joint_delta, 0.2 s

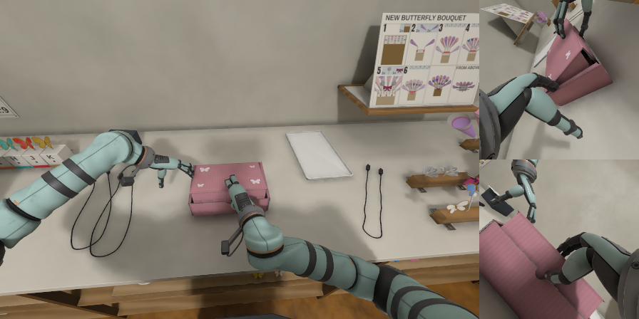R joints 32 26 -55 124 -9 -80 85, 462 -9 920, 65 17 -74, 71 20 67, 40, tips 13 16 104, 18 68 105, 3 67 106. L joints 53 52 -39 91 109 -74 -14, 534 166 905, 3 -6 -100, -35 94 -7, 81, tips 13 10 103, 18 -89 104, 4 -90 106. Torso joints 240. Base. Camera 143 -5 1369, 71 -6 -70, -7 -100 1

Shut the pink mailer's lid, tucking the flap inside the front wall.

R504478532514637421456501t500498500i500499500m500498500 L507495488492494491509500t500500500i500500500m499498501 T499 B500500500
